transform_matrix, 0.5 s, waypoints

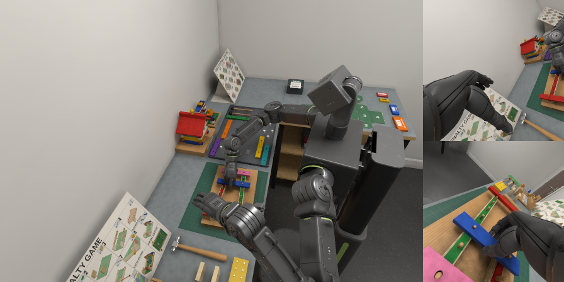R 421 27 852, -3 -1 -100, -28 96 0, 24, tips 13 19 107, 17 55 106, 2 55 106, -8 34 56, -18 33 50. L 330 402 1181, 32 -13 -94, -86 37 -34, 81, tips 13 10 103, 18 -89 104, 3 -90 105, -11 -90 102, -24 -88 86. Base. Camera 90 776 1845, 38 -65 -66, -89 -45 -7
right matrix: -0.958 -0.285 -0.033 0.421 -0.284 0.959 -0.011 0.027 0.035 -0.001 -0.999 0.852; gripper: 0.024; thumb: 0.013 0.019 0.107; index: 0.017 0.055 0.106; middle: 0.002 0.055 0.106; ring: -0.008 0.034 0.056; little: -0.018 0.033 0.050
left matrix: -0.390 -0.865 0.317 0.330 -0.921 0.366 -0.134 0.402 0.000 -0.344 -0.939 1.181; gripper: 0.081; thumb: 0.013 0.010 0.103; index: 0.018 -0.089 0.104; middle: 0.003 -0.090 0.105; ring: -0.011 -0.090 0.102; little: -0.024 -0.088 0.086
base: 0.000 0.000 0.000

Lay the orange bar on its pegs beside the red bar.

right matrix: -0.958 -0.285 -0.034 0.421 -0.284 0.959 -0.011 0.027 0.035 -0.001 -0.999 0.851; gripper: 0.046; thumb: 0.011 0.009 0.105; index: 0.017 0.065 0.105; middle: 0.003 0.065 0.105; ring: -0.008 0.034 0.055
left matrix: -0.390 -0.865 0.317 0.331 -0.921 0.366 -0.133 0.402 -0.001 -0.344 -0.939 1.181
